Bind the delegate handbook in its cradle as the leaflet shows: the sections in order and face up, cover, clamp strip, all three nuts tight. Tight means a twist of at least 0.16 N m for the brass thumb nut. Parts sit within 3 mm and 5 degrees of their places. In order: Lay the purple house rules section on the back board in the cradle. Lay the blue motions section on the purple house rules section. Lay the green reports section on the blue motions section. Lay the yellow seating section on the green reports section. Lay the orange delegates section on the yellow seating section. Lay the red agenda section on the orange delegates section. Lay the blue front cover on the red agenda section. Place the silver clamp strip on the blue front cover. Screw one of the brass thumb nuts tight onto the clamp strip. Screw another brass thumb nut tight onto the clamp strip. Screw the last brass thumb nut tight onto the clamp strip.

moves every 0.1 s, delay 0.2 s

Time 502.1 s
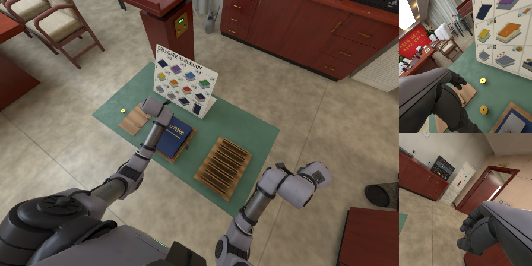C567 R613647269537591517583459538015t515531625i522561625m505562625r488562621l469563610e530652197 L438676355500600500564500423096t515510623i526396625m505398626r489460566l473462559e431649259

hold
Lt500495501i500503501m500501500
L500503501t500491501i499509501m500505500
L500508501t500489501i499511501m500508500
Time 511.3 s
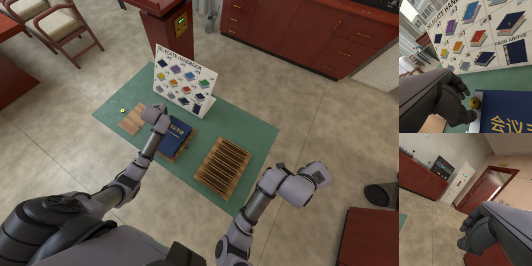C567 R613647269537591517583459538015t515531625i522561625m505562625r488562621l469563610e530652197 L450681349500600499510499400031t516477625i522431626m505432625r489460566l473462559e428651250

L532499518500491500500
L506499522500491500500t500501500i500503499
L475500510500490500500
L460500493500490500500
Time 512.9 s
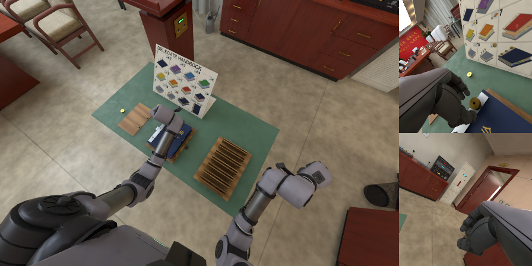C567 R613647269537591517583459538015t515531625i522561625m505562625r488562621l469563610e530652197 L450681347501600500562499421031t516477625i522432625m505432626r489460566l473462559e443651251

L517499532500491500500t501500500
L492499523500491500500
L473500495499491500500
L470500473500490500500
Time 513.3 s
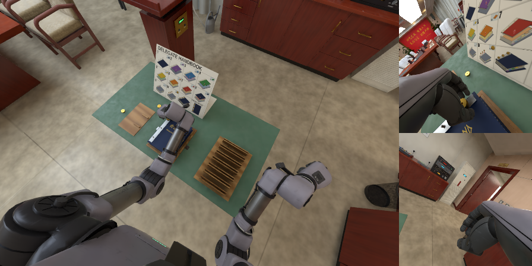C567 R613647269537591517583459537015t515531625i522561625m505562625r488562621l469563610e530652197 L459681352501600500572500431028t515474625i522431625m505431626r489460566l473462559e454649257

L488501466500490501500
L506501476500491501500t494492499
L525500507500491500500
L528500532499490500500t499499500
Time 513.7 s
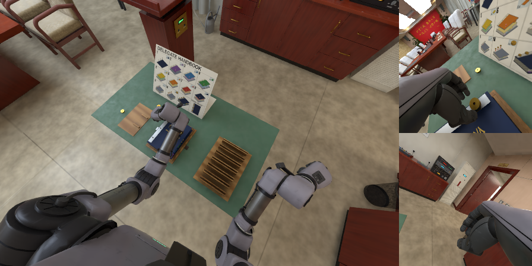C567 R613647269537591517583459538015t515531625i522561625m505562625r488562621l469563610e530652197 L451681345501600500581500442031t516477625i522432625m505431626r489460566l473462559e449650254

L508499534499490500500
L486498519500490500500t500501500
L475500487500491500500
L478501465500491500500
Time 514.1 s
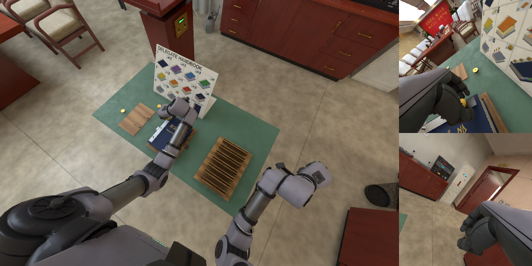C567 R613647269537591517583459537015t515531625i522561625m505562625r488562621l469563610e530652197 L458681353501600500589499454028t515474624i522431625m505431626r489460566l473462559e457646263

L498502464500490500500
L513502479499490501500t494492499
L521500514499491500500
L517499539500491500500t500499500
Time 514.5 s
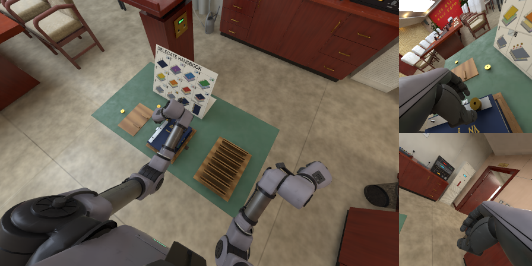C567 R613647269537591517583459538015t515531625i522561625m505562625r488562621l469563610e530652197 L452682344501600500594499467031t516478625i522432625m505431626r489460566l473462559e453648258

L497498535500491500500
L481499514500490500500
L479501481500490500500
L489501460500491500500
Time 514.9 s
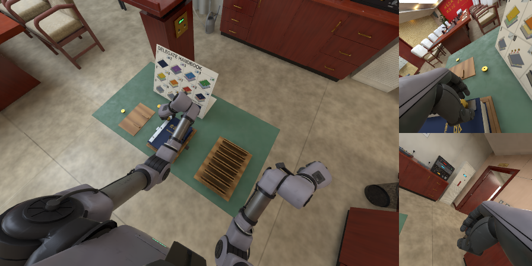C567 R613647269537591517583459537015t515531625i522561625m505562625r488562621l469563610e530652197 L457681353501600500598499480028t515475624i522431625m505431626r489460566l473462559e459642269

L507501464
L517504482
L518501517t498496499
L510499541500500500500
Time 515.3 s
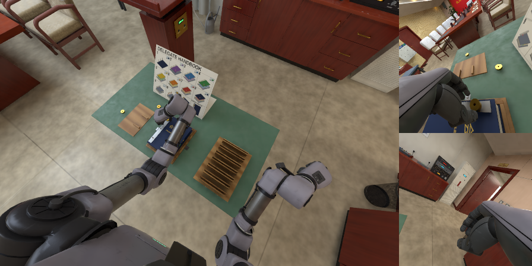C567 R613647269537591517583459538015t515531625i522561625m505562625r488562621l469563610e530652197 L453681343501600500600499492031t516478625i522432625m505431626r489460566l473462559e456646263

L492498535t500499500
L480499512t500501500m500502499
L481501479
L491501460
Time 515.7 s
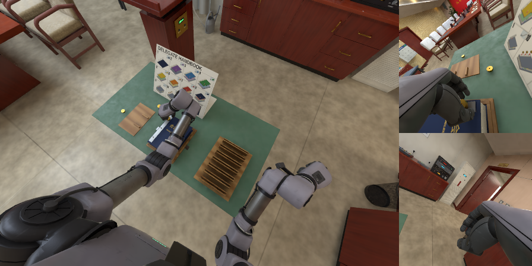C567 R613647269537591517583459537015t515531625i522561625m505562625r488562621l469563610e530652197 L456681354500600500600500492028t515474624i522431625m505431626r489460566l473462559e460640273

L508501465
L517503478t494492499
L516501495t498496499
Lt500499500
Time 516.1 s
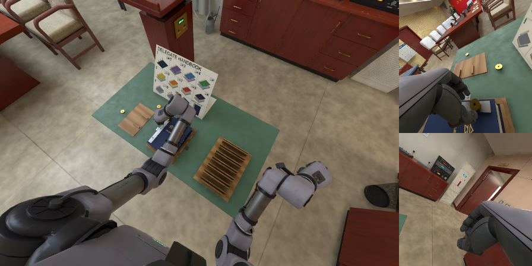C567 R613647269537591517583459538015t515531625i522561625m505562625r488562621l469563610e530652197 L453681343501600500600499492032t516478625i522432625m505432625r489460566l473462559e457646263

hold
hold
hold
hold
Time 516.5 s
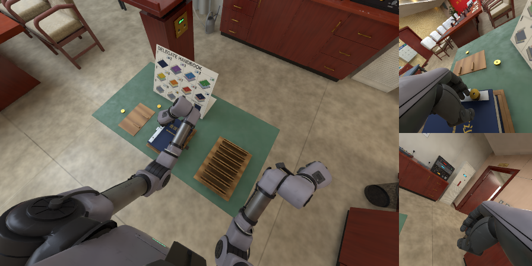C567 R613647269537591517583459537015t515531625i522561625m505562625r488562621l469563610e530652197 L457681342500600500600500491028t515475624i522432625m505432625r489460566l473462559e460645262

hold
L500500500
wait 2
L503500523
L503500542500499500500
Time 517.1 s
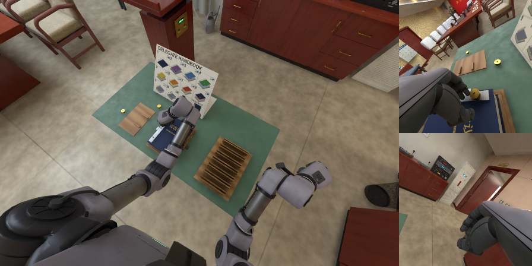C567 R613647269537591517583459538015t515531625i522561625m505562625r488562621l469563610e530652197 L457682342501600500600499491028t515475624i522432625m505432625r489460566l473462559e460645263

L492498538
L481498514501500500500
L481501479
L490502460
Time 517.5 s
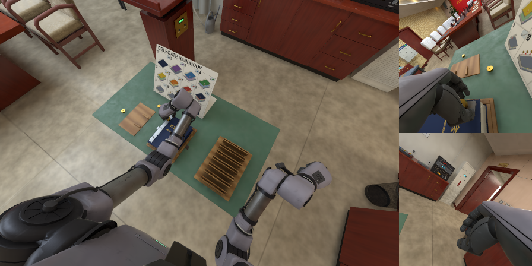C567 R613647269537591517583459537015t515531625i522561625m505562625r488562621l469563610e530652197 L457681354500600500600500493029t515475624i522431625m505431625r489460566l473462559e460640273

L508501465
L518503483t494492499
L518500518t498496499
L510499542t500499500
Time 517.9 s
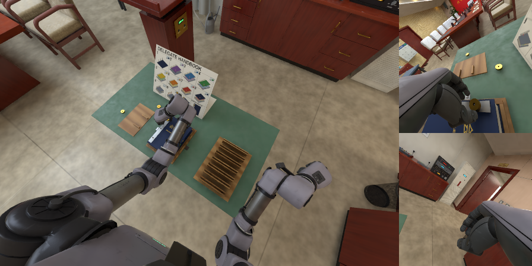C567 R613647269537591517583459538015t515531625i522561625m505562625r488562621l469563610e530652197 L453681344500600500600500492031t516478625i522432625m505431625r489460566l473462559e457646264

L492498535
L481499512
L481501480
L491501461
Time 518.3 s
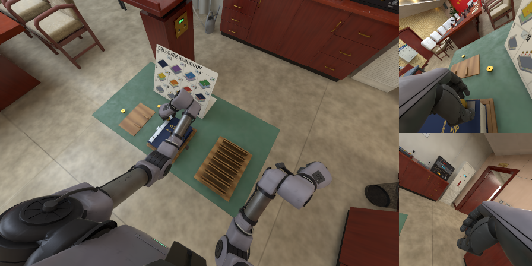C567 R613647269537591517583459537015t515531625i522561625m505562625r488562621l469563610e530652197 L457681354500600500600500492029t515474624i522431625m505431625r489460566l473462559e461640273

L508501465
L518503482t494493499
L518500518t498497499
L510498542
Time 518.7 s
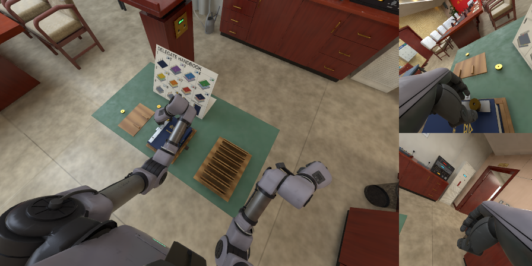C567 R613647269537591517583459538015t515531625i522561625m505562625r488562621l469563610e530652197 L454682344500600500600500492031t517477625i522432625m505431625r489460566l473462559e457646264

L492498536
L481499512
L481501479
L491501460
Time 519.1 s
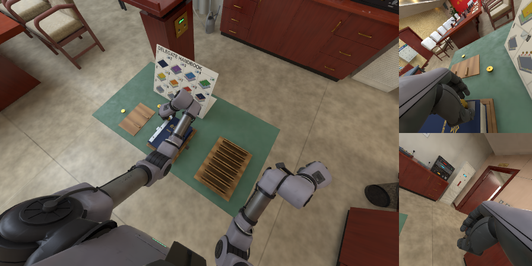C567 R613647269537591517583459537015t515531625i522561625m505562625r488562621l469563610e530652197 L457681354500600500600500492029t515474624i522431625m505431625r489460566l473462559e461640273

L508501466t498499500
L518505482t494494499
L518501517t498497500
L510498542t500499500
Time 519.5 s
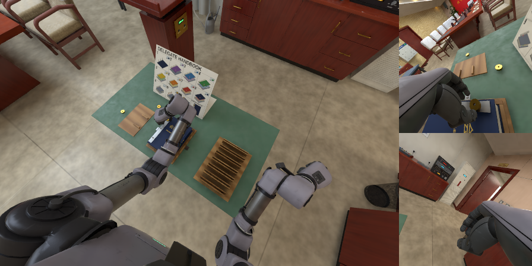C567 R613647269537591517583459537015t515531625i522561625m505562625r488562621l469563610e530652197 L454681344501600500600499492030t516477624i522432625m505431625r489460566l473462559e457646264

L492497537t501500500
L481499513
L481502479
L490501460
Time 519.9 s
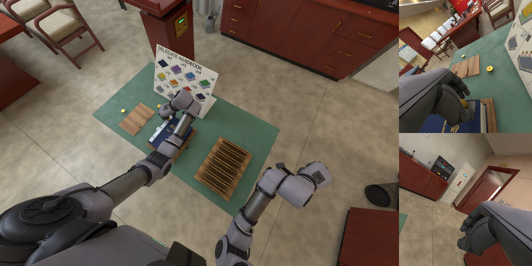C567 R613647269537591517583459537015t515531625i522561625m505562625r488562621l469563610e530652197 L457681354500600500600500492028t515474624i522431625m505431625r489460566l473462559e461640273

L508501466t497500500
L518504483t494494499
L518501517t497497500
L510498541t500499500
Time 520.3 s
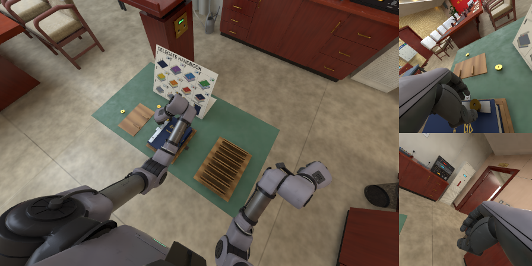C567 R613647269537591517583459537015t515531625i522561625m505562625r488562621l469563610e530652197 L454681344501600500600500492031t517477624i522432625m505431625r489460566l473462559e457646264

L492498536
L481499513
L481501480
L491501460
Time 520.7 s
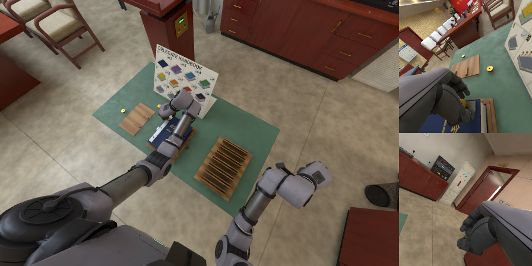C567 R613647269537591517583459537015t515531625i522561625m505562625r488562621l469563610e530652197 L457681354500600500600500492029t515474624i522431625m505431625r489460566l473462559e461640273

L508501465
L519505481
L518502516t497498500
L510498542
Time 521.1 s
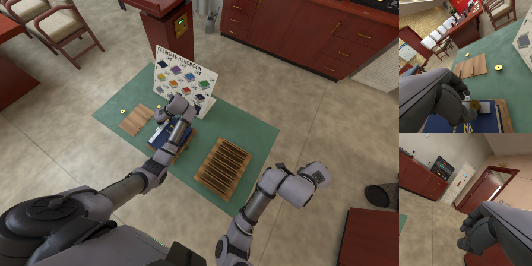C567 R613647269537591517583459537015t515531625i522561625m505562625r488562621l469563610e530652197 L454681344501600501600499492030t517476625i522432625m505431625r489460566l473462559e457646263

L492497537
L481499514
L481501479t501500500
L491501460
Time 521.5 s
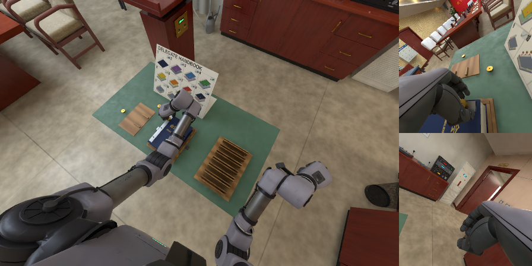C567 R613647269537591517583459537015t515531625i522561625m505562625r488562621l469563610e530652197 L457681354500600500600500492029t514474624i522431625m505431625r489460566l473462559e461640273

L508501465t498500500
L518506480
L514504504t495500500
L504498523t499500500
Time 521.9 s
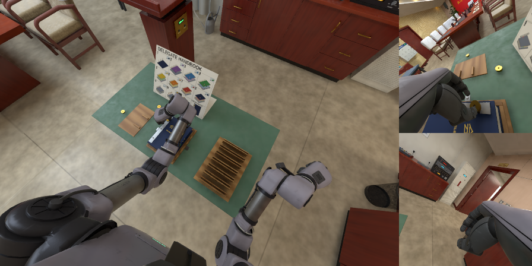C567 R613647269537591517583459537015t515531625i522561625m505562625r488562621l469563610e530652197 L454681344501600501600499492028t518474624i522432625m505431625r489460566l473462559e457646264

L497498520
hold
L501501499
hold
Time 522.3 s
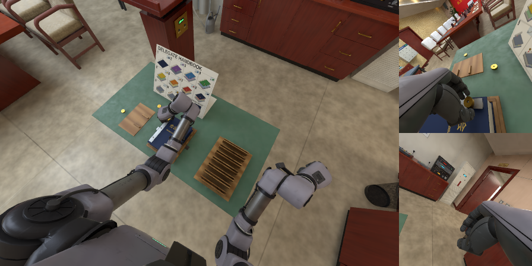C567 R613647269537591517583459537015t515531625i522561625m505562625r488562621l469563610e530652197 L456681349500600500600500492029t515475625i522431625m505432625r489460566l473462559e460643268

L499499501t500497500i500501500m500502500
L497500500t500494500i500504500m500505500
L496502499
L497502500t500495500i500504500m500505500
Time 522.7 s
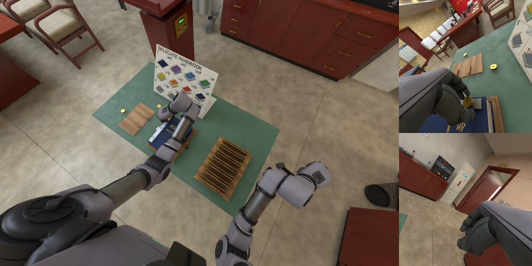C567 R613647269537591517583459538015t515531625i522561625m505562625r488562621l469563610e530652197 L456681349500600500600500492027t515474625i522432625m505432625r489460566l473462559e460643268

L498501500500503500500t500500499i500504500m500504500
L498501500500518500500t500497499i500500501m500501500
L499501500500534500500t502481494i500506498m500507497r500500499l500500499
L499501499500543500500t504466487i499513495m500513493r500500497l500500497
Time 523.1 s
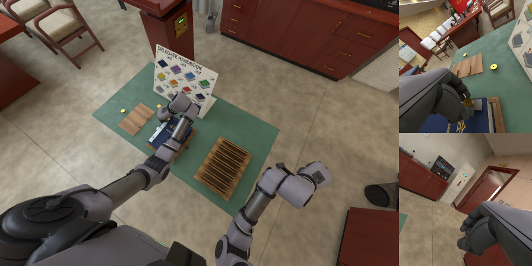C567 R613647269537591517583459538015t515531625i522561625m505562625r488562621l469563610e530652197 L456682349500600500600500491020t515472625i522437625m505437626r489460566l473462559e459643268

L498501499500544501500t504459480i499518492m500517490
L497500499501544501500t503462481m500517491r500500497l500500498
L497500499501545500500t502462482r500500497l500500498
L497500500500544500500t501464483i499516494m500516492l500500498
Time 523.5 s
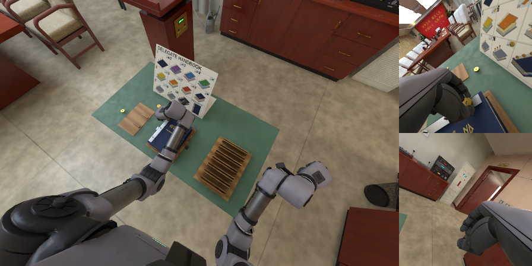C567 R613647269537591517583459538015t515531625i522561625m505562625r488562621l469563610e530652197 L456682349500600499581499441015t517469624i522439625m505439624r489460563l473462557e453649257

L497500500500545500500t500466484i499515494m500515493r500500497l500500498
L497500500501545500500t500468486i499513495m500514494l500499498
L497500500501545500500t499471488i499512496m500513495r500499497l500499498
L497500500500545500500t498473489i499511496m500512495l500499498
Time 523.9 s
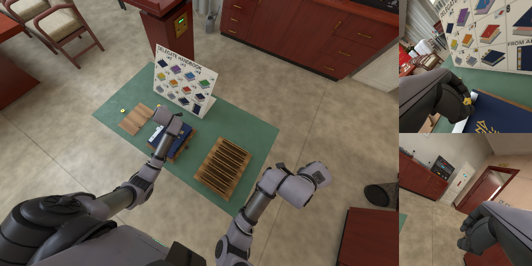C567 R613647269537591517583459538015t515531625i522561625m505562625r488562621l469563610e530652197 L456682349500600499530499405015t517468624i522439624m505439624r489460560l473462554e440652249

L497500501500541500500t498474490m500511495
L497500501500527499500t497476491i499510497r500499499l500499499
hold
Lm500511495r500499499l500499499
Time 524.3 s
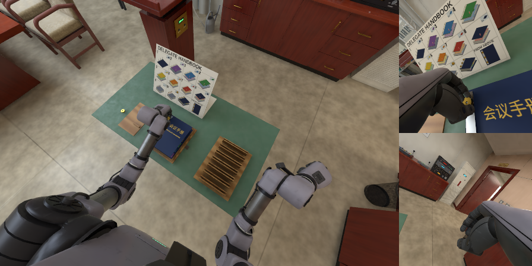C567 R613647269537591517583459538015t515531625i522561625m505562625r488562621l469563610e530652197 L456682348499600500470500405015t518468624i522438625m505439625r488459557l473461552e422650250

Li499511496r500499499
L497500501500502500500t498470488i499514495m500514494
L498500501500509501500t500460480i499519492m500519490
L498500501500516501500t501459479i498520492m500520490
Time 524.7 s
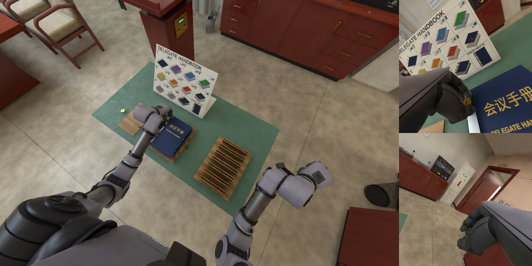C567 R613647269537591517583459538015t515531625i522561625m505562625r488562621l469563610e530652197 L456682348501600500460500408016t517469624i522438625m505438625r488457556l472460551e418649251

L498500501500519500500t501460479m500520489
L498500501500519500500
L498500501500513500500
hold
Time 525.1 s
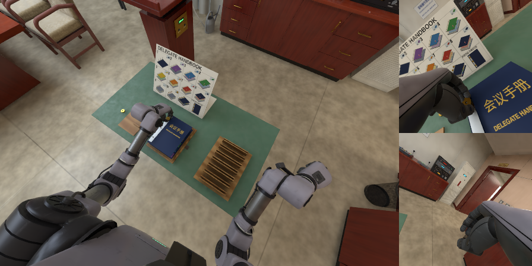C567 R613647269537591517583459538015t515531625i522561625m505562625r488562621l469563610e530652197 L456682348500600500445500417014t516468624i522439625m505438625r488457555l472460551e414647254

hold
L498500502500509500500
L498500502500517500500t500461480i499519492
L498500502500520500500
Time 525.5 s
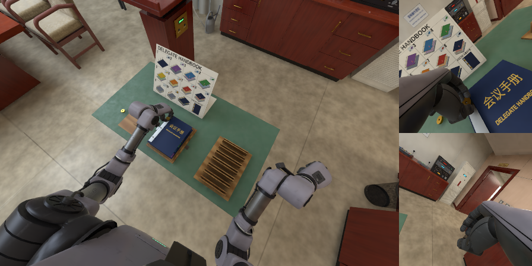C567 R613647269537591517583459538015t515531625i522561625m505562625r488562621l469563610e530652197 L456682348500600500436500423014t516467624i522438625m505438625r488457555l472460551e411645255

L498500502500520500500
L498500502500521500500
L499500502500521500500
L499500502500521500500
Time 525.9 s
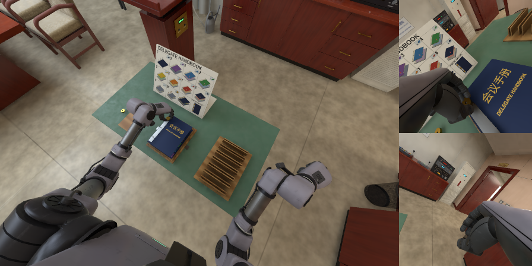C567 R613647269537591517583459538015t515531625i522561625m505562625r488562621l469563610e530652197 L456682348500600500419500442015t515468624i522439625m505438625r488457555l472460551e408642260

L499500502500519500500
L499499502500513500500
hold
hold
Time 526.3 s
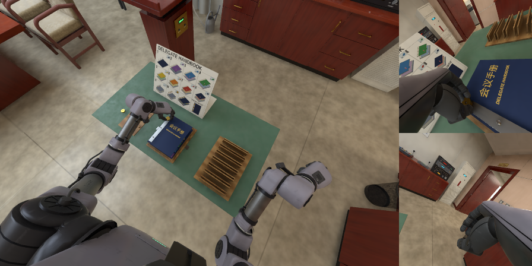C567 R613647269537591517583459538015t515531625i522561625m505562625r488562621l469563610e530652197 L456682348500600500406500467014t515467624i522439625m505438625r488457555l472460551e407640266

hold
L500499503t500479492i499509497m500511495
Lt501500500i500501500m500501500
L500497503t500501500i500499500m500499500
L500496502500497500500
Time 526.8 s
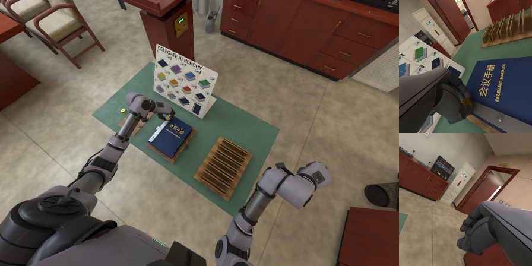C567 R613647269537591517583459538015t515531625i522561625m505562625r488562621l469563610e530652197 L456682348500600500404500471015t515468624i522438625m505437625r488457555l472460551e407639267

L500497502500481500500t499499500i500499500m500499500
L500498501500462500500t499499500m500499500
L500500499500452500500t499503499i500496500m500495500r500500501
L500501499501451500500t500508499i501492500m500494500r500502505l500501504
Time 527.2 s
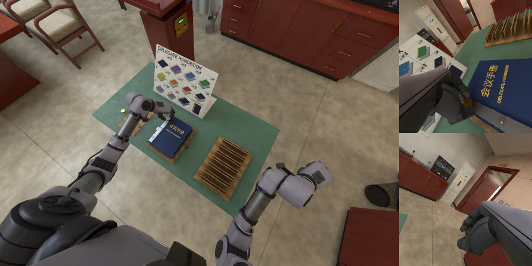C567 R613647269537591517583459538015t515531625i522561625m505562625r488562621l469563610e530652197 L455681348500600500408500462020t515471625i522436625m505436625r488457555l472460551e407640265

L500500501501450500500t500507500i501491500r500503506l501503505
L501500500500451500500t500503500i500496500r500502507l501502506
L501500500500451501500i500501500r500501505l500501505
L501501500500454501500t500498500i500501500m500502500r500500504l500500504
